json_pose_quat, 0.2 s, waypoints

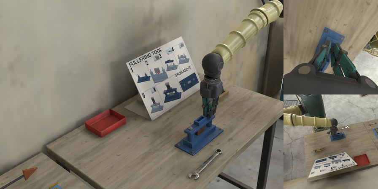R 648 36 110, 1 0 -100, -99 11 -1, 13. Base. Camera 223 1330 988, 44 -74 -50, -87 -48 -5
{"arm": {"position": [0.648, 0.036, 0.110], "rotation": [0.002, -0.669, 0.743, -0.004], "gripper": 0.013}, "base": [0.000, 0.000, 0.000]}

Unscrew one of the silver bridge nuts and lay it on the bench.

{"arm": {"position": [0.647, 0.037, 0.111], "rotation": [-0.001, -0.829, 0.560, -0.002], "gripper": 0.007}}
